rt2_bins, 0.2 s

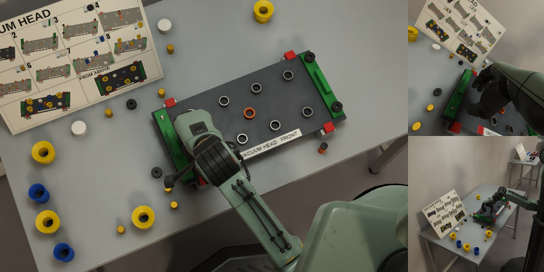R 278 356 971, 1 -1 -100, 73 68 0, 44, tips 19 24 148, 31 88 150, 8 88 149, -13 48 79. Base. Camera -95 165 2245, 30 13 -94, 41 -91 1

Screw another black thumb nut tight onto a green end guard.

0 110 147 124 128 129 158 157 128 128 128 128 128 128 128 128 128 128 128 128 128 128 128
